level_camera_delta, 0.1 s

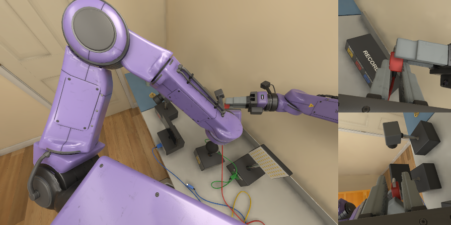R 260 386 330, -87 38 30, 45 87 21, 26. L 246 397 299, 47 53 70, 87 -38 -30, 20. Base. Camera 710, 0 81 58, 100 0 0

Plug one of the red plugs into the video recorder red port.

R503499499500500500500 L499500500500500500480 B500500500
